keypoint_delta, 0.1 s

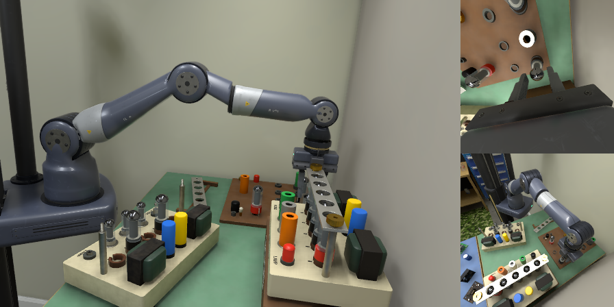R 240 354 854, 0 100 0, 99 0 -11, 41. Base. Camera 1255, 2 29 96, 100 -7 0

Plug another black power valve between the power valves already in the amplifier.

R500516500 B500500500
